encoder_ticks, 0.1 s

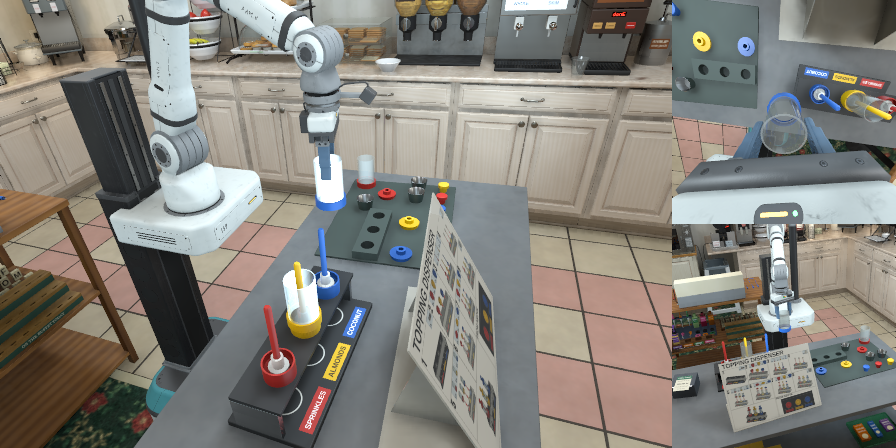R joints 12 10 107 1 63 -27, 504 -93 328, 0 1 -100, 24 -97 -1, 57. Torso joints 546. Base. Camera 799 -819 690, -31 78 -54, 94 33 -6
2187,2161,3262,2059,2770,1745,57,546,0,0,2048

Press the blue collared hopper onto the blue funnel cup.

2251,2186,3193,2053,2817,1724,48,546,0,0,2048
